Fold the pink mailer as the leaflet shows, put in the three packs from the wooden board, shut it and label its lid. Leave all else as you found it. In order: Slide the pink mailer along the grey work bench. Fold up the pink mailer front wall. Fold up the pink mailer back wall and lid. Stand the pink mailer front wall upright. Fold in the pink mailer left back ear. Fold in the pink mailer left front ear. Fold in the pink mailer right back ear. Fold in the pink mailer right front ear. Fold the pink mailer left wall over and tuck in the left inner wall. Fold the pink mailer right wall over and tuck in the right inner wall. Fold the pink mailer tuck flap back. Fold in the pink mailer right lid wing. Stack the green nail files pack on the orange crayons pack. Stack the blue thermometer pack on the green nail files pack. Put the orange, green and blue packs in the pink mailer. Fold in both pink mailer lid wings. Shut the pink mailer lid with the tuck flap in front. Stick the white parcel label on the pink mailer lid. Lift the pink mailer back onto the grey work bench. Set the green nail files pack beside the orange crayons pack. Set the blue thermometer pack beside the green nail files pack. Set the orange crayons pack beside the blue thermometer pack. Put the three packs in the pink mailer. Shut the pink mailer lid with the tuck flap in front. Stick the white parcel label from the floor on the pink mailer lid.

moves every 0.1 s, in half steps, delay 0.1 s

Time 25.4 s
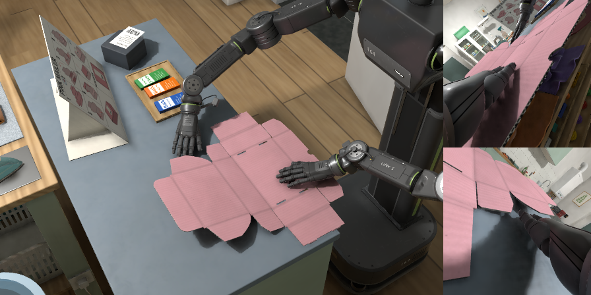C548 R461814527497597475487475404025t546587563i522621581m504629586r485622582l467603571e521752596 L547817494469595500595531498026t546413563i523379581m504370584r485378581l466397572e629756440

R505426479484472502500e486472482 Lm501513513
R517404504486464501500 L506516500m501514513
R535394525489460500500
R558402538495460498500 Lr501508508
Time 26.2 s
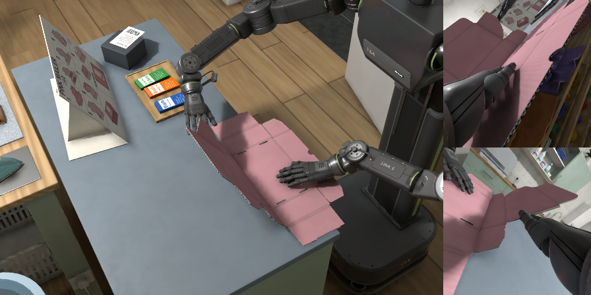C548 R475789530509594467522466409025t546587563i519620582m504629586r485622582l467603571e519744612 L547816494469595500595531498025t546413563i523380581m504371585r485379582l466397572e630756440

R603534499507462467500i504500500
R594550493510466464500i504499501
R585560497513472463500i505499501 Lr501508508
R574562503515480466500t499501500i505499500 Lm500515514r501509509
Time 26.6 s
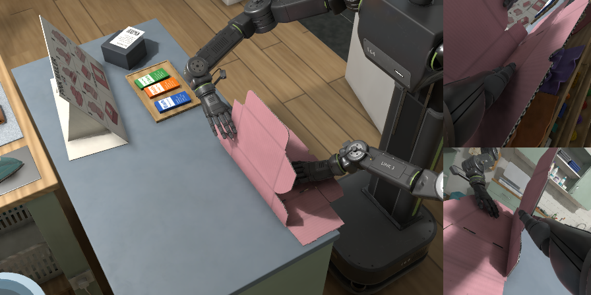C548 R493794531533591475534464413026t547587563i520622580m504629586r485622582l467603571e520748609 L547816494469595500595531498025t546413563i523380581m504370585r485378582l466397572e629756440

R560556511515490473500t499501500i505499500 Lm500516514
R543542511512496482500i504498502 Lr501508508
R524524508i503497504
R511512502i502496505
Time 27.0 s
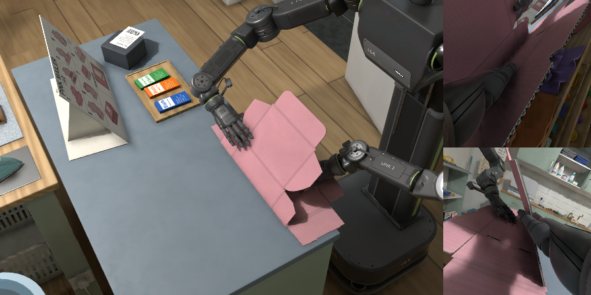C548 R503802533548586483533464413027t548587563i524624576m504629586r485622582l467603571e522752607 L547816494469595500595531498025t546413563i522380582m504371585r485379583l466397572e629756440

Rt498501499i501495505
Rt499501499i501495506 Li500507507
Rt498501499i500495506
Ri500494508 Lm501516514
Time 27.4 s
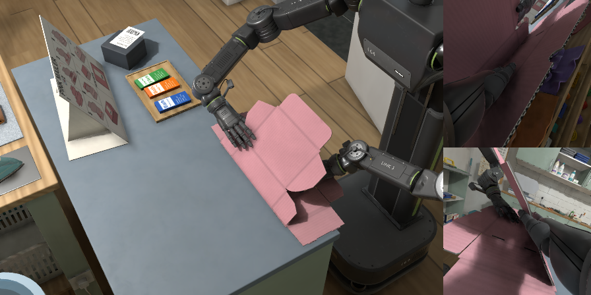C548 R503803533549585483533464413027t548587563i525623577m504629585r485622582l467603571e522752607 L547816494469595500595531498025t546413563i522380582m504371585r485379583l466397572e629756440

Ri499494507 Lr502508507
Ri499494507 Li500506507
Rt498501499i499495506 Lr502507506
R497498497501498504500i499494508
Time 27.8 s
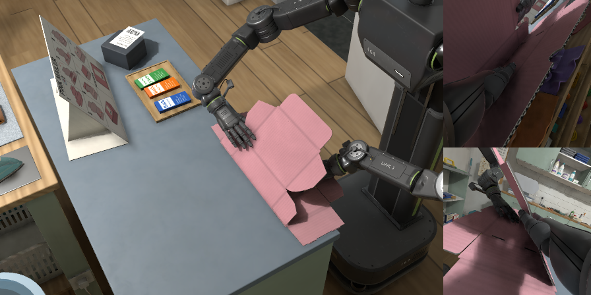C548 R503803533549585483533464413026t547587562i524623578m504629585r485622582l467603571e522752607 L547816494469595500595531498025t546413563i522380582m504371585r485379583l466397572e629756440

R473474487497500514500t499501499i498493508 Li500509508r501507506
R446450478490504525500 Li500506506
R426438481487512533500i498493507 Li500508508r501508507
R419442491488520535500t499501500i499495506e487464516 Li500506506
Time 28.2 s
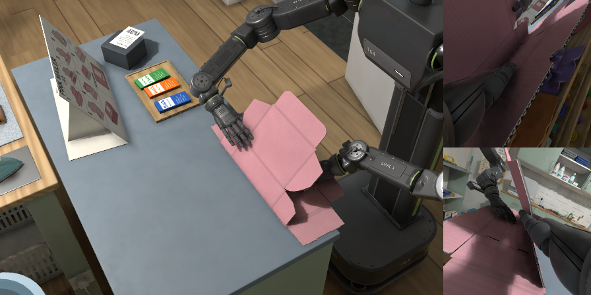C548 R498798530542588479535463414024t546588562i522620582m504629585r485622582l467603571e520749607 L547816494469595500595531498025t546413563i523380582m504371585r485379582l466397572e629756440

R410450505490524536500t498501500i500495505 Li500505505m500516515r501507507
R401458515494526534500t499500501i501498502 Li500506506
R392472525497526531500t501499501i501498502 Li500506505
R387484535499524526500i501500500 L506510500m500516515
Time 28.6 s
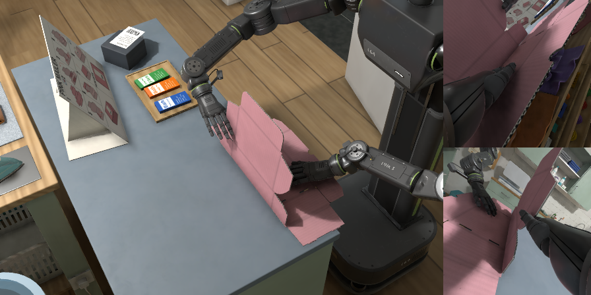C548 R481790531520593471531465411021t545588562i522615587m504629585r485622582l467603571e519744609 L547816494469595500595531498025t546413563i523380581m504370585r485379582l466397572e629756440

R401492564505516519500i501504495 L515478505500500496500m500515514
R429494588514508514500i501505494 L523442510501500504500r501507508e512476487
R487490599519500510500i500505495 L533424517500498517500m501515513e529484487
R547482593523496508500e518470611 L536418520501498530500i500497498m501508506r500497497e542494492
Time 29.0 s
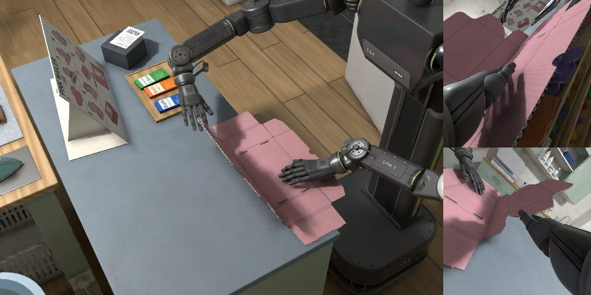C548 R465789542508596473526472408024t547587563i523619583m504629585r485622582l467603571e518741610 L549811495467595500595533498017t546413563i523385586m504382597r486385589l466397572e632754438

R590480583523492508500e531466634 L537424524501500540500i500495496m500493493r499495495e551508499
R612480568522490507500e538462625 L537428524500500545500i500495496m499488489r499494494e555512502
R617492530519490505500 L537432522501500547500m499489490r499496496e552514506
R613504488519490504500 L533436519502498544500m500493493
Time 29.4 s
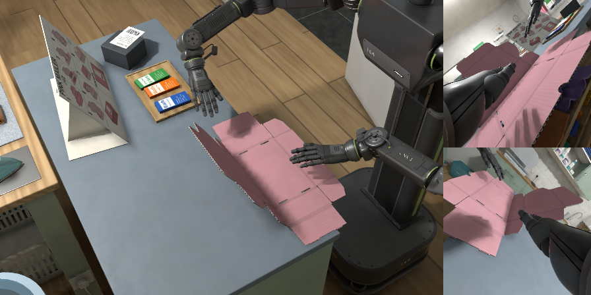C548 R479786556503599486531486406025t547587563i522620582m504629585r485622582l467603571e524735632 L554798499447585500585553499022t546413563i523380582m504377591r485380584l466397572e641755438

R597518441514490503500 L524454512502500532500i500499498m500496496
R578526408510490503500 Lm500497497
R564530389507490502500
R559532381505490502500 Li500499499
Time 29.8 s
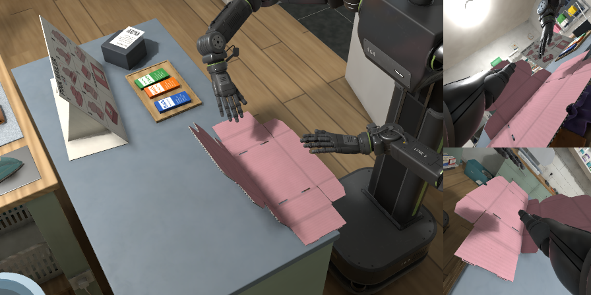C548 R494789546502600495537494407025t547587563i522620582m504629585r485622582l467603571e522736628 L557791501434575501575566499024t546413563i523380583m504371586r485379582l466397572e645757439

R559532381505490502500e473520408
R559534381505490502500e477518402
R557532381503492503500 Li500498498
R553530389503492503500
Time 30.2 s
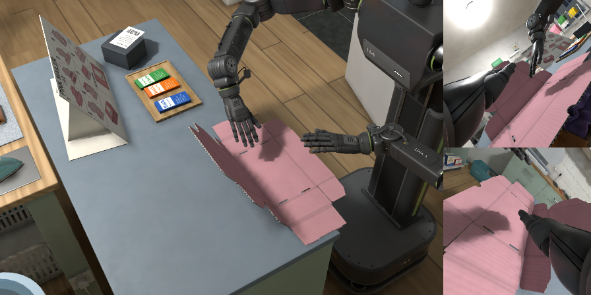C548 R502794528501600498542498409025t547587563i522620582m504629585r485622582l467603571e519739616 L557791501433575501575567499025t546413563i523379582m504371585r485379582l466397572e645757439

R538522421
R523512459
hold
hold
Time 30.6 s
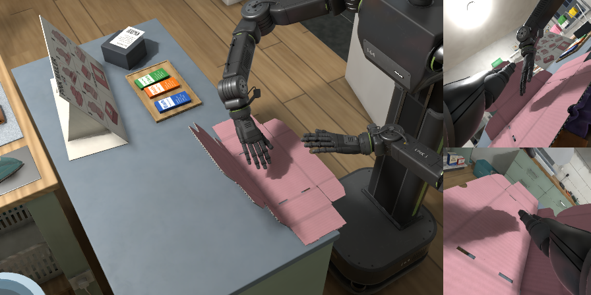C548 R509799513500600500545500411025t547587563i522620582m504629585r485622582l467603571e517742602 L557791501433575501575567499025t546413563i523379581m504371585r485379582l466397572e645757439

hold
hold
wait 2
L501500502
hold
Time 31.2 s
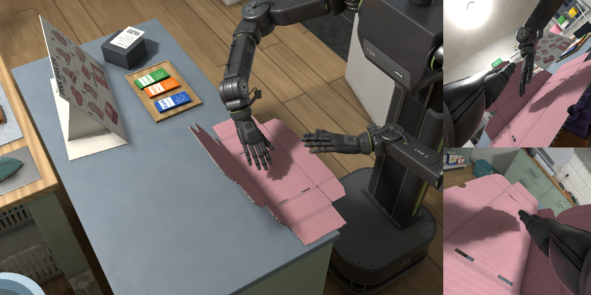C548 R509799513500600500545500411025t547587563i522620582m504629585r485622582l467603571e517742602 L557791501433575501575567499025t546413563i523379581m504371585r485379582l466397572e645757439

hold
Lt503501500i500501500
R503500501 Lt516516509i498507508m500506505r500501501
Lt518540525i497518516m500516513r502508508l502502503
Lt500564537i496524518m500529517r503515513l504505506
Lt464576533i497523514m500526512r504525516l508511511
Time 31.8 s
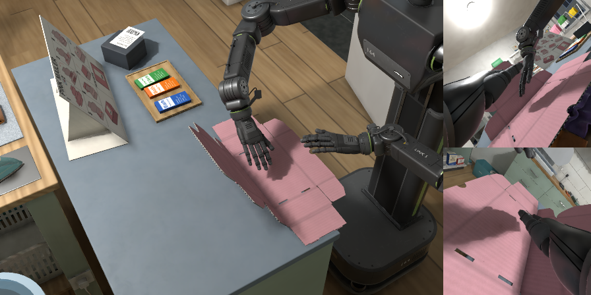C548 R509799513500600500545500411025t547587563i522620582m504629585r485622582l467603571e517742603 L557791501433575501575567499032t561427572i521387590m504378591r486381585l467398573e645757439

Lt454561518i498515508m500520507r502518511l508512510
Lt465536504m500512503r501514506
Lt484517498r501508503l502505504
Lt494507498l501501501
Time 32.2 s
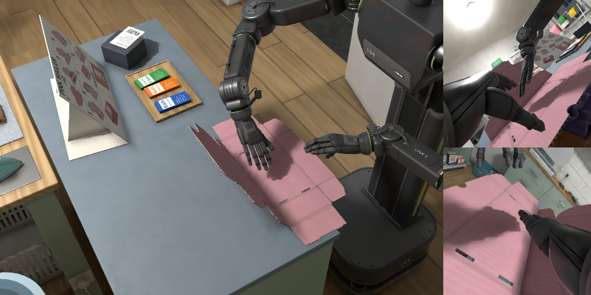C548 R509799513500600500545500411025t547587563i522620582m504629585r485622582l467603571e517742603 L557791501433575501575567499081t520506605i518411604m504408605r489406601l475412585e645757439

Rt503498500 Lt494503499
Rt520483507i499497503m500497502r500499501 Lr500501500
Rt525455522i497494506m500492505r501497502l501501500
Rt507427532i496491507m500488504r503495503l504501500
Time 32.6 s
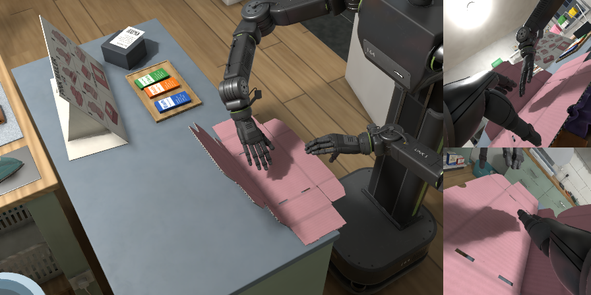C548 R509799513500600500545500411028t552584564i522620582m504628586r485622582l467603571e517742603 L557791501433575501575567499081t514511603i518411604m504410605r490410602l476412586e645757439

Rt470412527i497493505m500489502r504492504l506501499
Rt444422506m500490500r503495502l506501499
Rt453452494r502496502
Rt474478489r501498501l502501499
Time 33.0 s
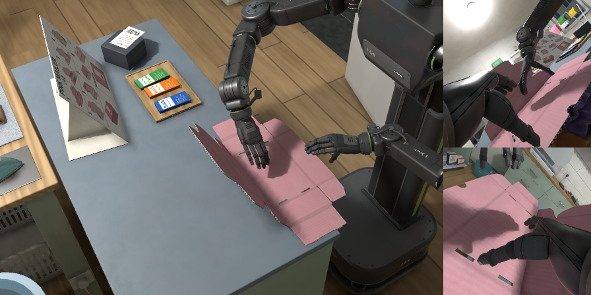C548 R509799513500600500545500411081t529481598i518611589m504612591r489613586l473605570e517742603 L557791501433575501575567499081t513511603i518411604m504410605r490410602l476412586e645757439

Rr500498501
hold
Rt498499498
R503512503t499499499 L505508509498498507500t500494501i500508501m500506500r500505500l500504502
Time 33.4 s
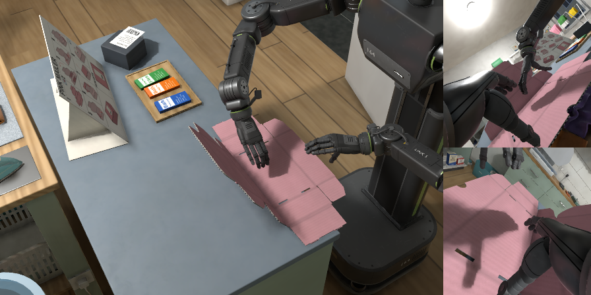C548 R509799513500600500545500411081t514469590i518611589m504610591r490611588l474605569e517742603 L557791501433575501575567499081t513511603i518411604m504410605r490410602l476412586e645757439

R508536503 L515522522500496517500t500489501i500514501m500512500r500511500l500508504
R510550505 L523534536499494524500t500488501i500514501m500511500r500512500l500508504
R508550503 L525542542499494526500t499494500i500505500m500511500r500511500
R505542502 L517546538500496522500t499495500i500503500m500505500r500504500l501506503
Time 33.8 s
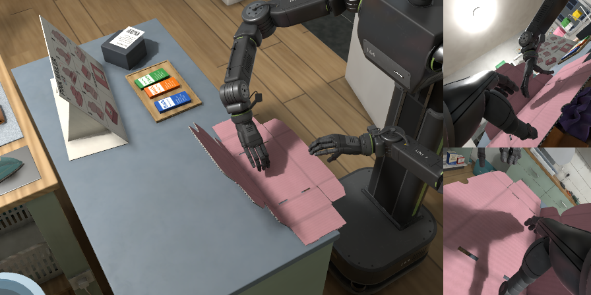C548 R510805513500600500545500411081t513469589i518611589m504610591r489611588l474606569e518746602 L559794505427568499568573501064t513500604i518425606m504421605r490422602l476420590e646764444

R503536503 L505550528499498515500t500498500i500499500m500501500r500503500
R503528501 L491546514t500491500i500504500m499500500e480526521
L475536501t500498500i500501500m500502500
Ri500499501m500499503 L463522487t500494500i500503500
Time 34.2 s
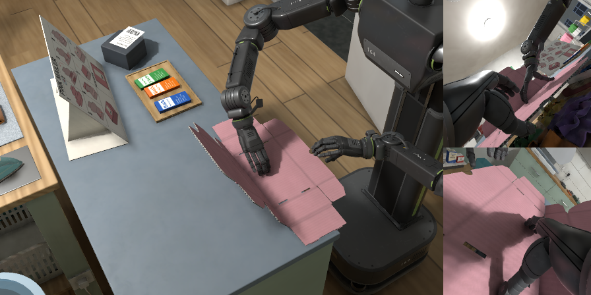C548 R510808513500600499545499410081t512468589i518611589m504612589r489611588l474606569e519747602 L560801509421561498561579501058t513496604i518426606m504425605r490426602l477426592e645769448

Rm500498504 L455508479t500501500i500499500
L460484479500500496500
Rt500501500i499498501 L473458485502502489500i500499500
Rt500501501m499496505 L477438490500504478500e484460470
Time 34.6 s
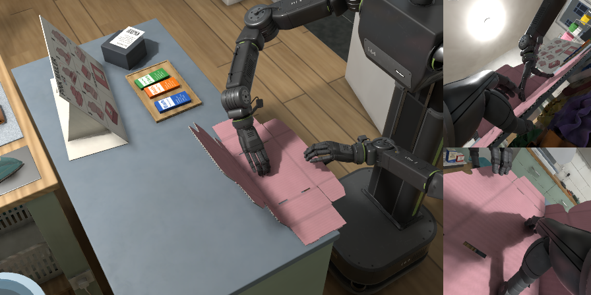C548 R510808513499600499545499411081t513468588i518611589m504613589r489611588l474606569e519747601 L553804507421562498562579501053t513493605i518427606m504427605r490426602l477426592e641769448

Ri499498501m499495505 L472430487500506468500t499499500e470448462
L460434486500508461500e454438460
Rm500494505 L452444482500510457500t499495501
R501522504 L444458479499510458500t498493501
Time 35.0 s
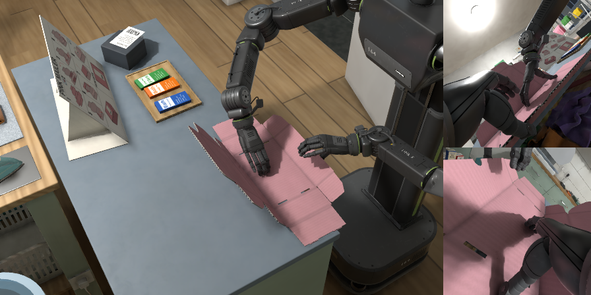C548 R510808513500600498545499411081t513468588i517610589m503613589r489611588l474606569e519747602 L548793504434575500575566500060t513499604i518427606m504427606r490426602l477426592e634759441

Rm500494506 L439470475499508460500t498492501
Rm500493506 L434482468499504470500t498490501
Rt500502502i500498502 L432492464t498489500
Rm501492506 L436506463499500492500t498488500
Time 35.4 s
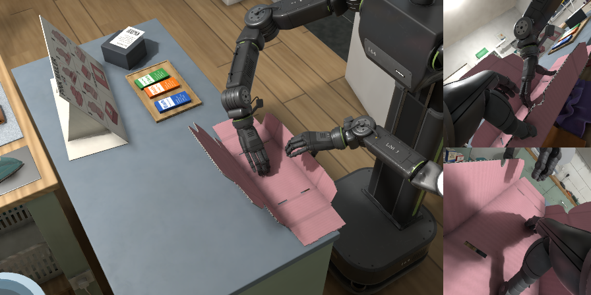C548 R510808513500600498545498411081t513468588i517610589m503613590r489611588l474606569e519748602 L540789501450587502587550496061t514501604i518427606m504427605r490426602l477426592e627752439

Ri501498501m501491506 L445516468t498487500e475488501
L458516475
Rm501491506 L475512484t497487500
Rm501490506
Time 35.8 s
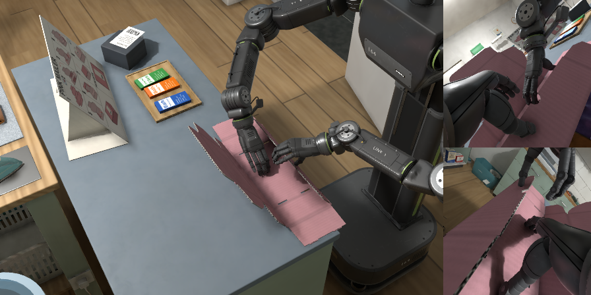C548 R510808513500600498545498410081t513468588i518610590m503613590r489611588l474606569e519747602 L531791496454589502588546496057t514496605i518427606m504427606r490426602l477426592e622749439

Ri500499501 Lt497491499
Rm501489506
Rm501489507 Lt496492499
Rt500502503 L500500500
R501522504i500500501m501488507 L518490512t496494500
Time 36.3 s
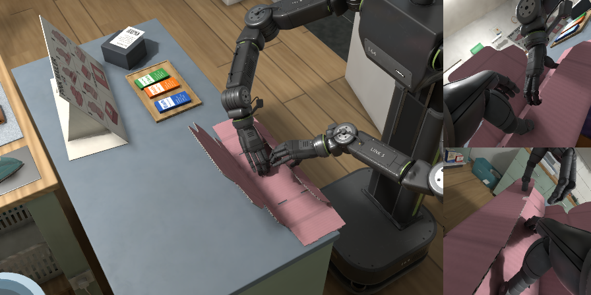C548 R510808513500600498544498410081t513468588i518610590m503613590r489611588l474606569e519748602 L530791495454589502589546496052t513492604i518427606m504427606r490426602l477426592e622749439

L542482525t496495500
Rm501487507 L561484534t497498500
Rt500503503 L569488535499502498500t499500500e526506496
Rm501486508 L564482520498508490500t500502500e524478484
